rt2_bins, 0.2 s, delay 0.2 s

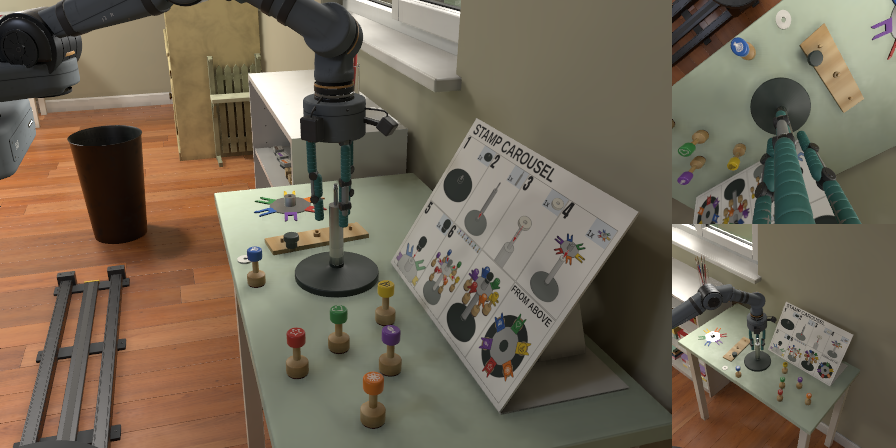R 659 -140 124, 0 -1 -100, -17 98 -1, 42. Camera 406 -1123 570, 23 88 -42, 97 -25 -1

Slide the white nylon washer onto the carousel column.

0 114 129 151 116 123 142 151
